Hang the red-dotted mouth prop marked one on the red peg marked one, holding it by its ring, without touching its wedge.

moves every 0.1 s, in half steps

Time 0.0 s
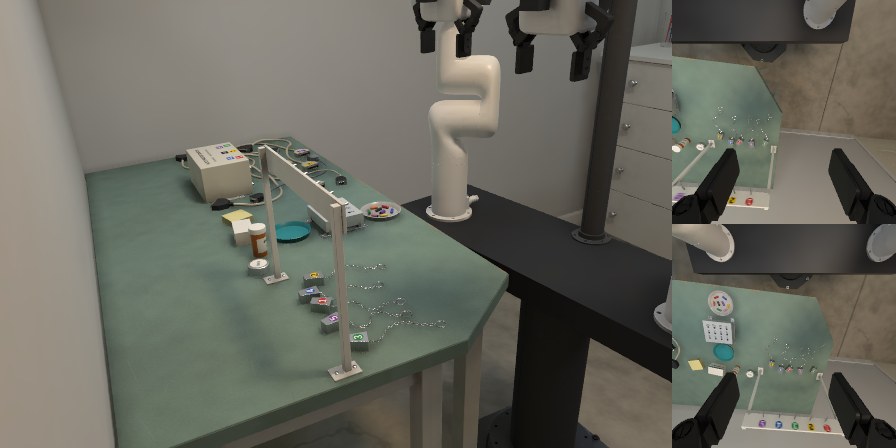C524 R552539512500600500551500414089e575518604 L579541452500600500552500415089e674521446

hold
R496510495500502500500
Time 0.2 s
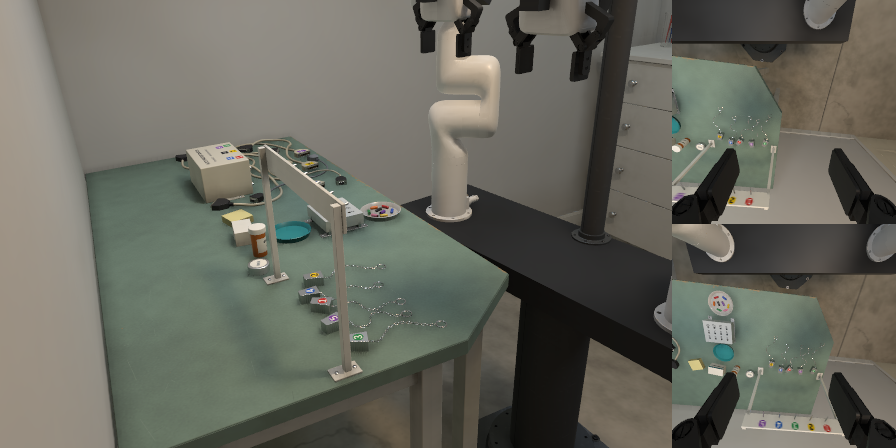C524 R552539512500600500551500414089e575518604 L579541452500600500552500415089e674521446

R491524486500504500494
R484544475500506500500
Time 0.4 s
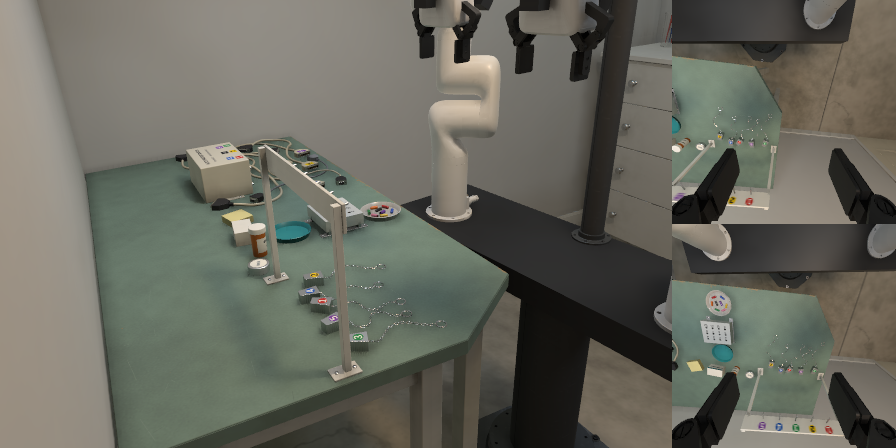C524 R551543510500600500550500413086e575518604 L579541452500600500552500415089e674521446

R478560466500510500488
R473576460500512500500
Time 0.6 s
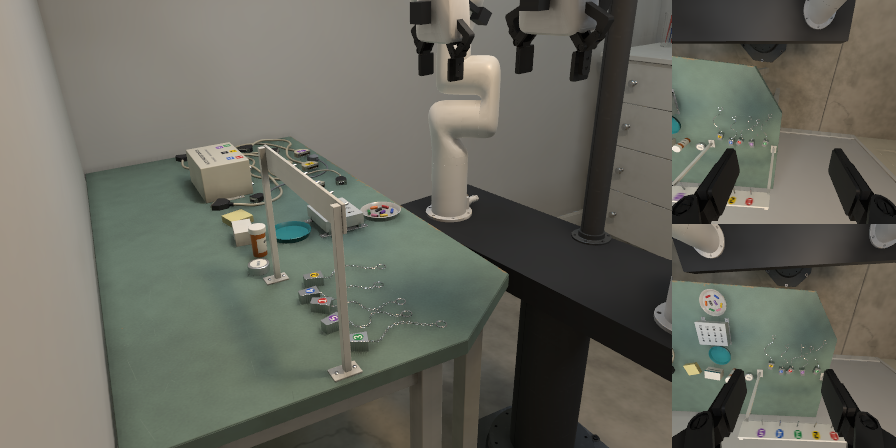C524 R549550506500600500546500411077e575518603 L579541452500600500552500415089e674521446

R469586454500514500494
R468590453500516500500
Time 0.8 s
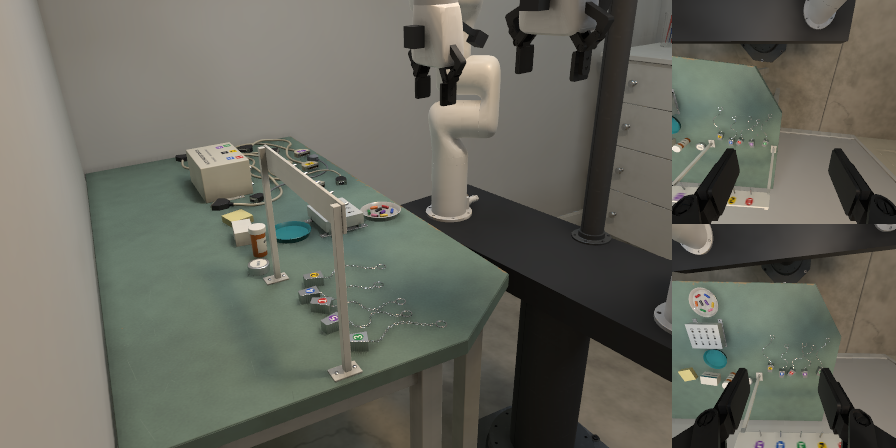C524 R545559501500600501541501409071e574518600 L579541452500600500552500415089e674521446

R467590450497516500493
R467592450497516500500
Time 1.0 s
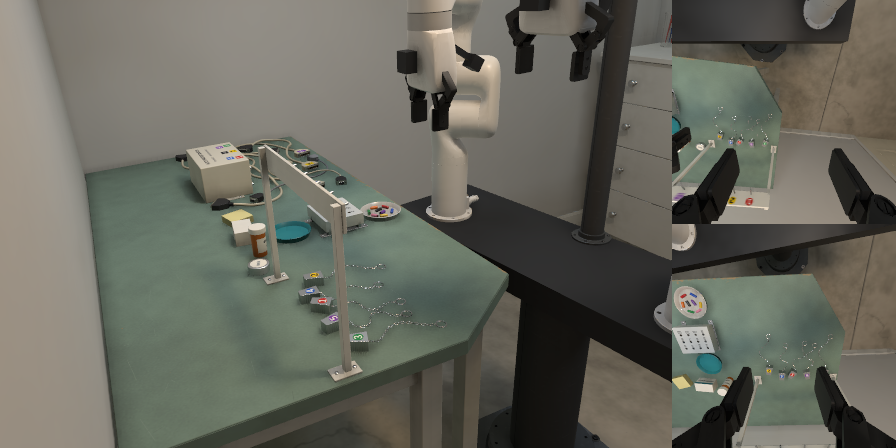C524 R542569495500600500536500407064e573518597 L579541452500600500552500415089e674521446

R469592452499518502493
R469592452499518502500
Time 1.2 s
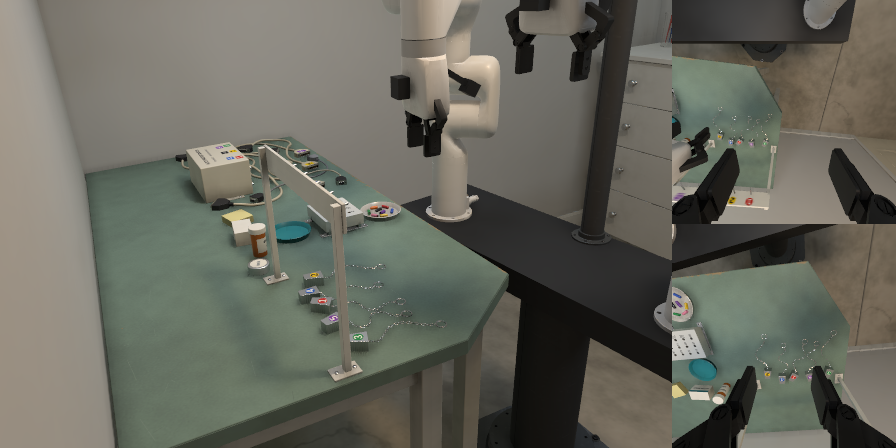C524 R539578490500600501529501404058e571518593 L579541452500600500552500415089e674521446

R470594453497518500491
R469596454497520500500
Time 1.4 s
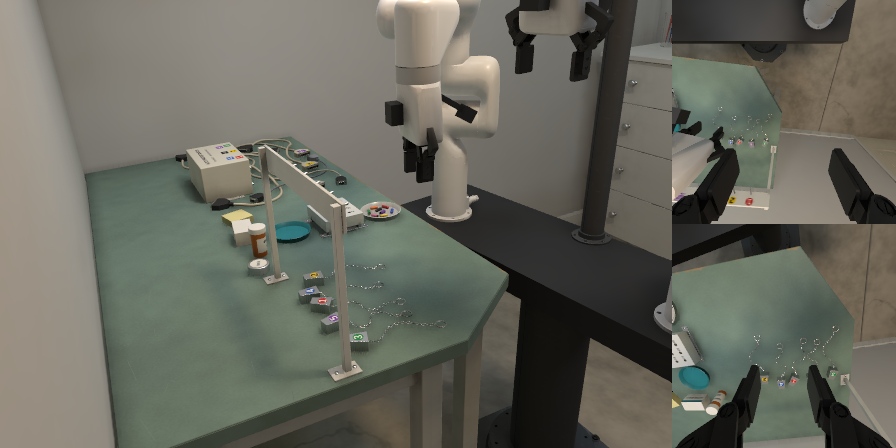C524 R535589485500600501523501403049e569519588 L579541452500600500552500415089e674521446

R469594454499522502490
R471594456499524502500
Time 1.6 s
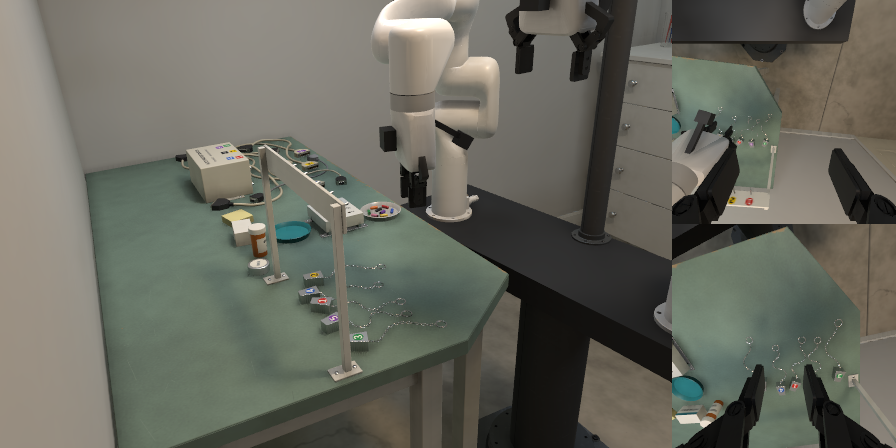C524 R533596482500600501517501401041e566521582 L579541452500600500552500415089e674521446

R472596457497524500488
R473598460497526500500
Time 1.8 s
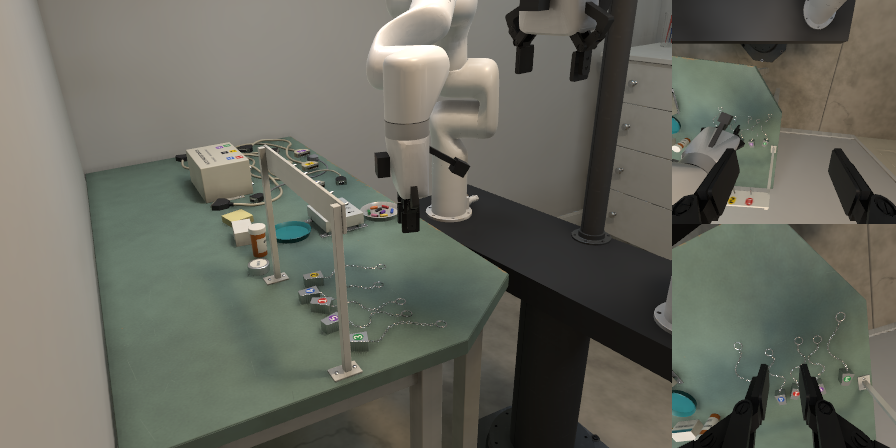C524 R530609476500600501506501400029e564523576 L579541452500600500552500415089e674521446

R473598460497528500500
R478594466499524502500
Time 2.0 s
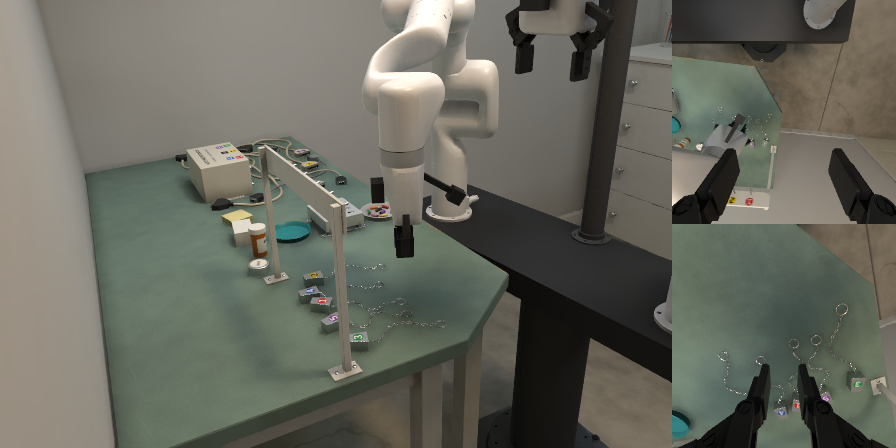C524 R527619472500600501495501400029e561526569 L579541452500600500552500415089e674521446

R482582474
R490564480
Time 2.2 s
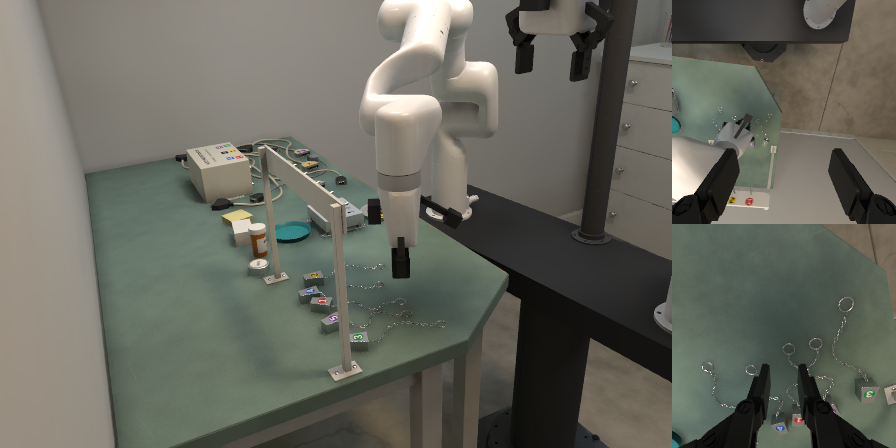C524 R525628470500600501493501400029e559529564 L579541452500600500552500415089e674521446

R494548488
R498528496
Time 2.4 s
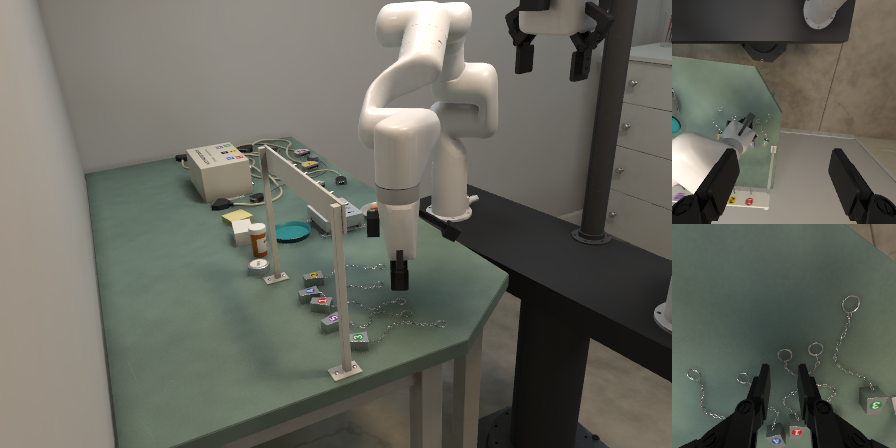C524 R525631469500600501493501400029e558531562 L579541452500600500552500415089e674521446

R500512500
hold
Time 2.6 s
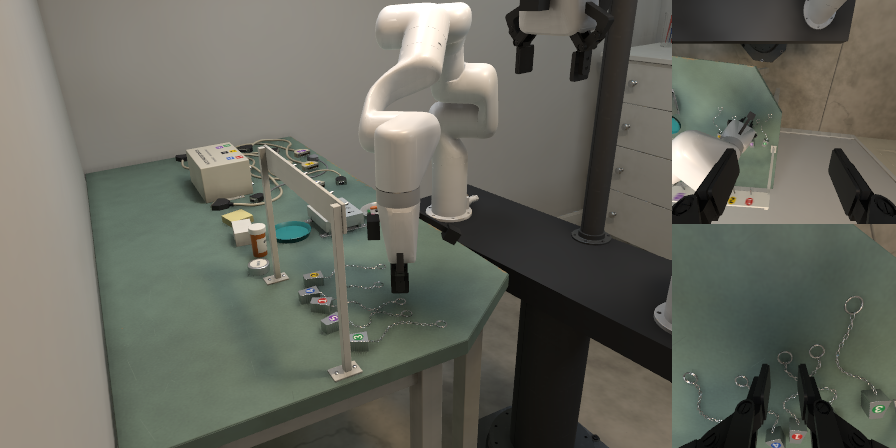C524 R525633469500600500493500400029e558531561 L579541452500600500552500415089e674521446

hold
R500502500
R501512498
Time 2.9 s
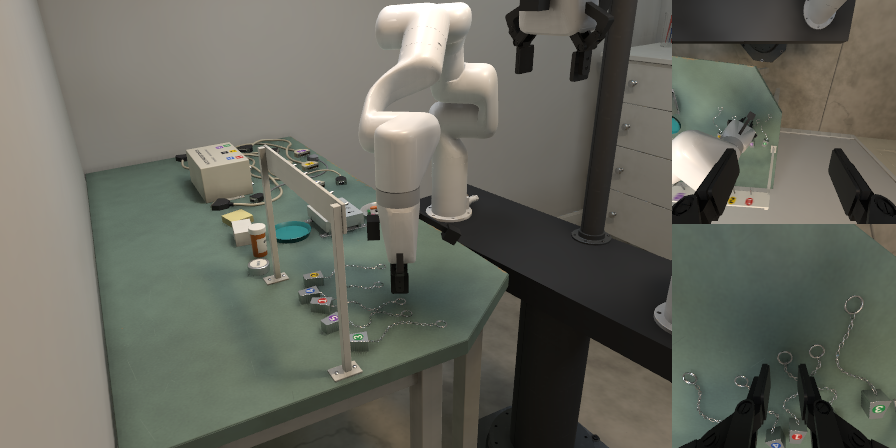C524 R525633469500600500493500400029e558531561 L579541452500600500552500415089e674521446

R501524498
R500530500
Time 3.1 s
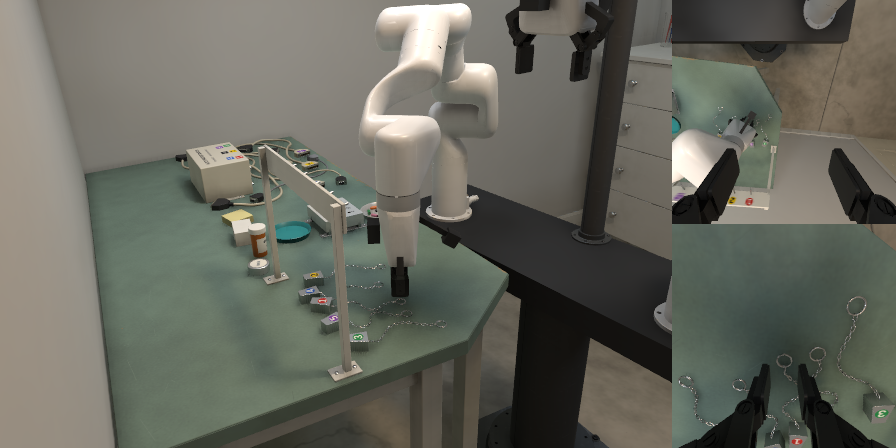C524 R525636469500600500493500400029e557532560 L579541452500600500552500415089e674521446

R498524499
R500518500e504506491
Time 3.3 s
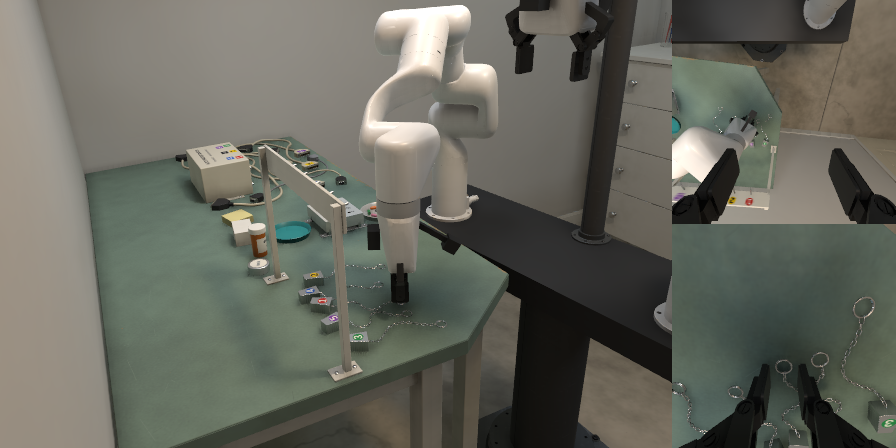C524 R525638468500600500493500400029e557532560 L579541452500600500552500415089e674521446

R502518501
R501512498
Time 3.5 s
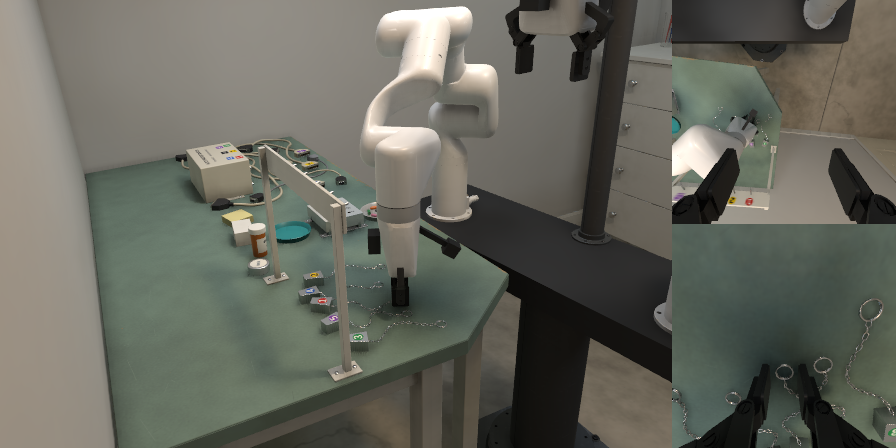C524 R525640468500600500493500400029e557533559 L579541452500600500552500415089e674521446

R497510500
R500506500
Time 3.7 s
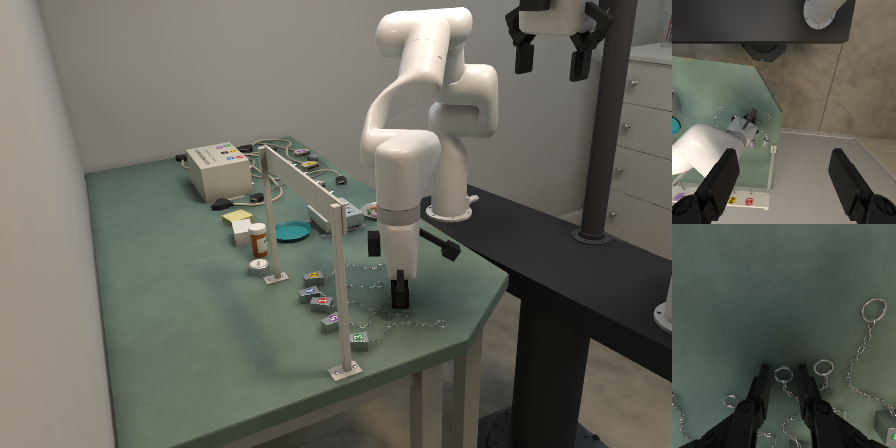C524 R525641468500600500493500400029e557533558 L579541452500600500552500415089e674521446

hold
hold
R500504500500500500490
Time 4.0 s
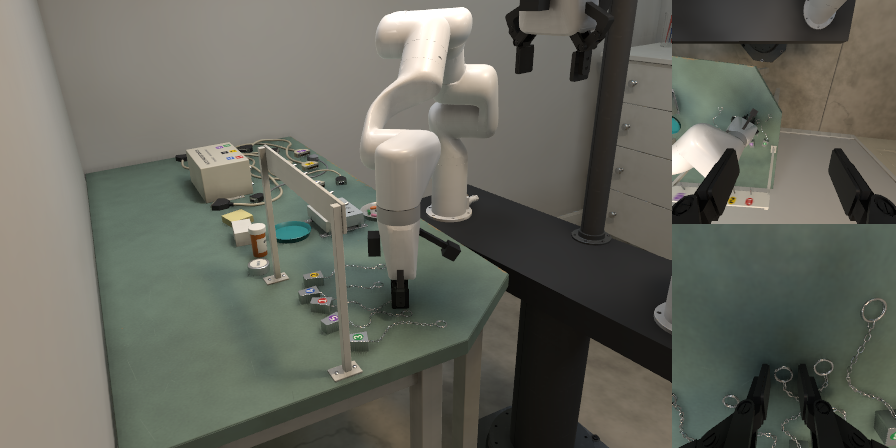C524 R525641468500600500493500400029e557533558 L579541452500600500552500415089e674521446

R500504500500500500490
R500504500500500500490
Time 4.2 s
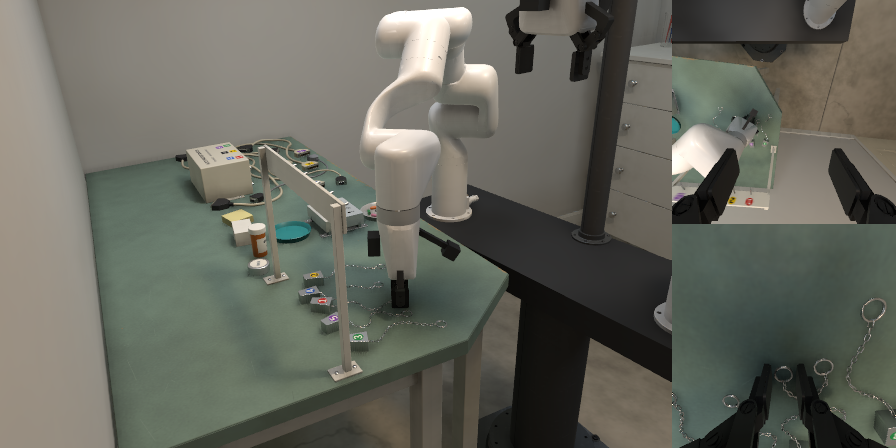C524 R525641468500600500493500400020e557533558 L579541452500600500552500415089e674521446

R500506500500500500496
R502496501499504502500
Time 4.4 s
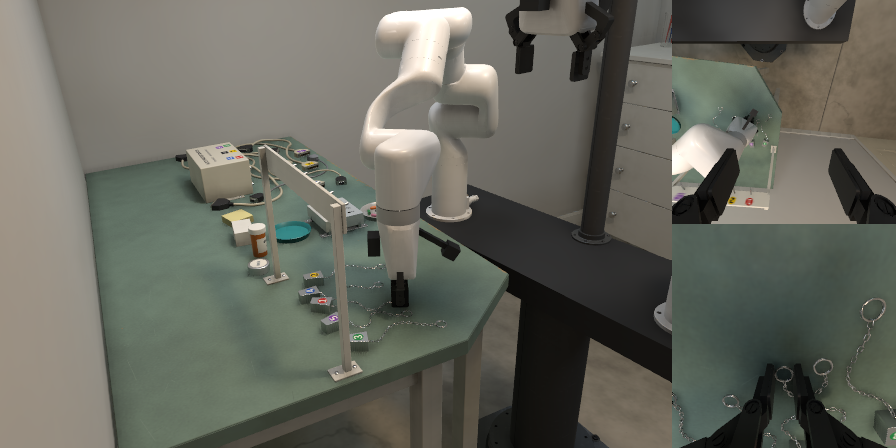C524 R525641468500600500493500400020e557533558 L579541452500600500552500415089e674521446

R502480501498510503495
R498456499496520509500
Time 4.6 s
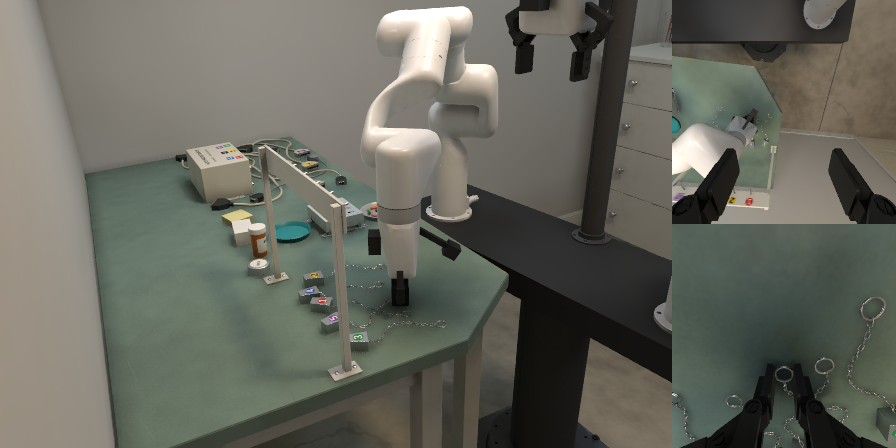C524 R525640469499600500490500400019e558532559 L579541452500600500552500415089e674521446

R492434497493528512500
R487432500492532514500
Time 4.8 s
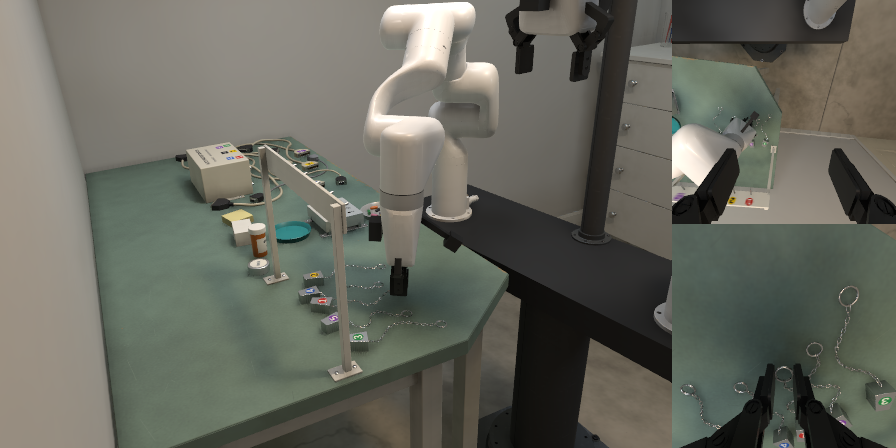C524 R524633468494600497480496402019e560530562 L579541452500600500552500415089e674521446

R476432502491534516500
R472436501489534514500
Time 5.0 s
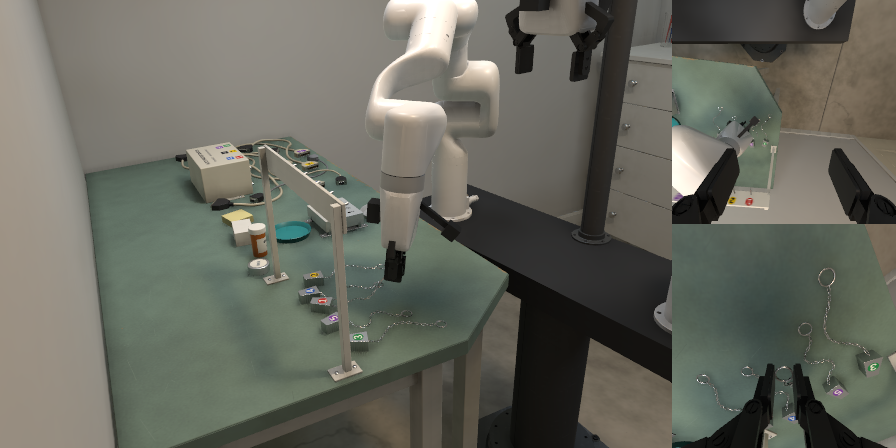C524 R523627468490599495470492405019e562528566 L579541452500600500552500415089e674521446

R467436498488534513500
R461440498488534513500
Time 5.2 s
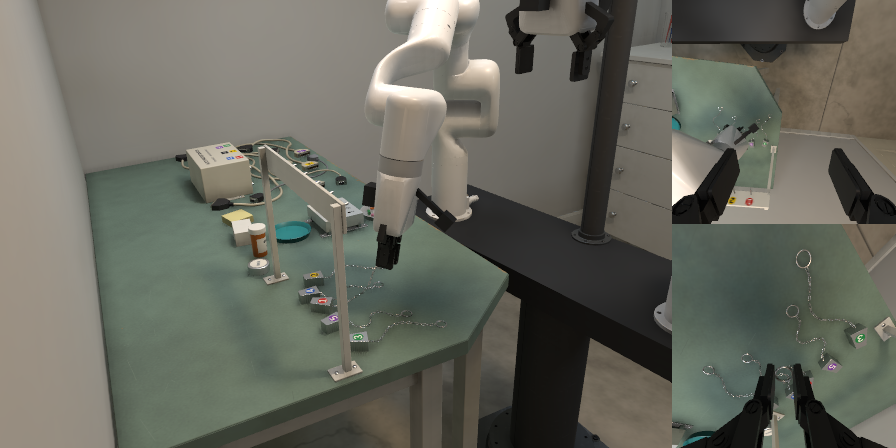C524 R518619468482598492456485411019e563526569 L579541452500600500552500415089e674521446

R458444496488532513500
R460450497486532512500
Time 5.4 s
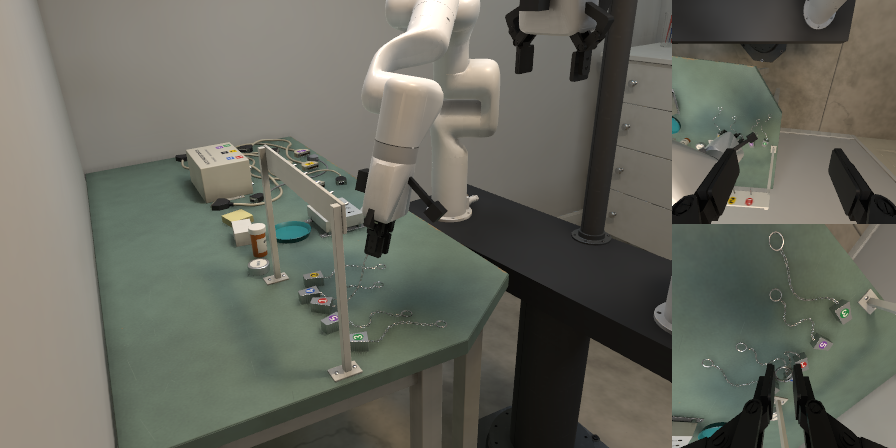C524 R514613468477597490447478418019e564525570 L579541452500600500552500415089e674521446

R458454499484534511500
R460458500484532511500
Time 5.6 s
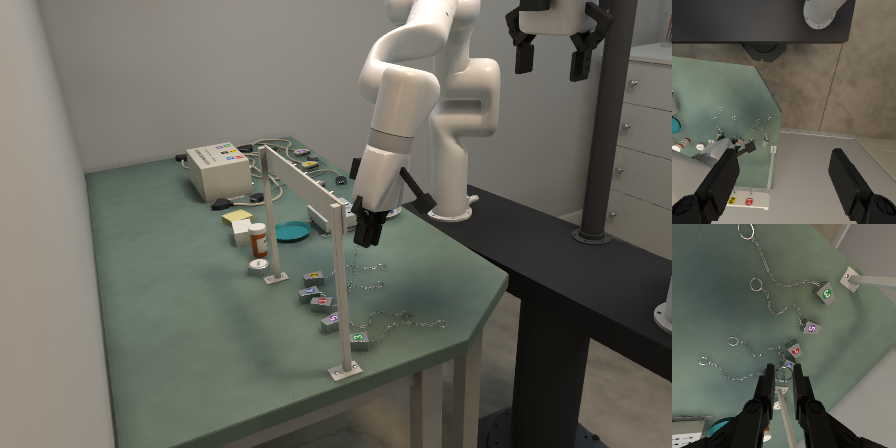C524 R511609468473595488440473425019e564524572 L579541452500600500552500415089e674521446

R464458498482530511500
R470462497482532511500
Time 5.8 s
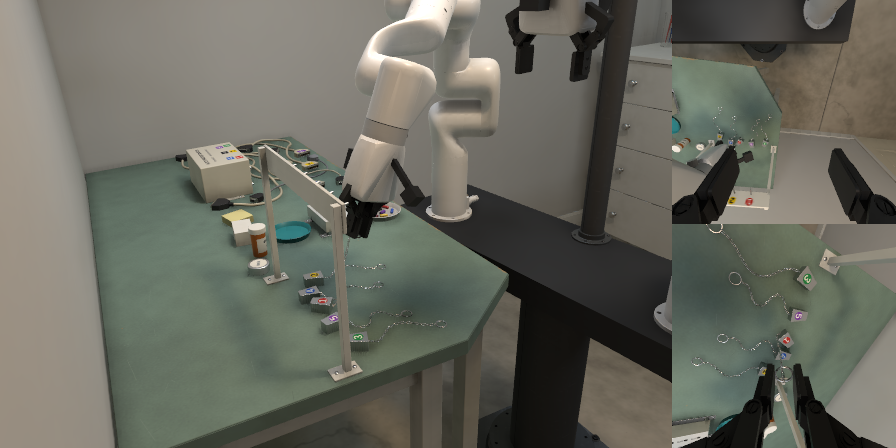C524 R506604468468594486433467434019e564524573 L579541452500600500552500415089e674521446

R476462499480532510500
R484464498479530512500
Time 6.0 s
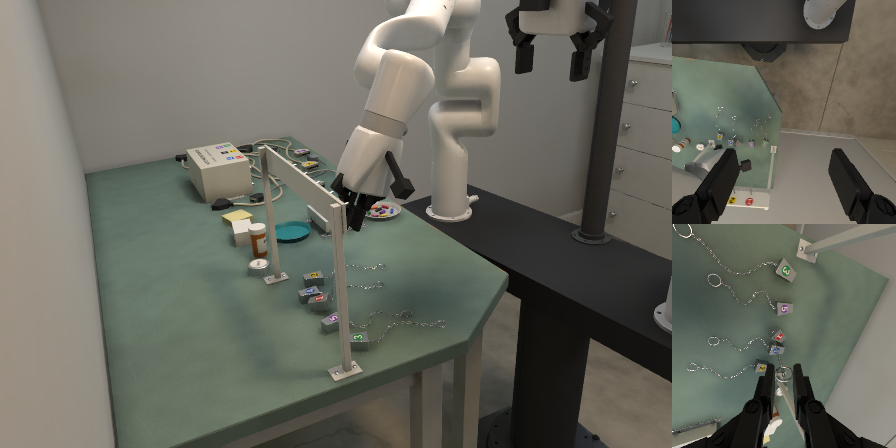C524 R503600467462591483427460445019e565523575 L579541452500600500552500415089e674521446

R492464501477530510500
R500468500478530509500
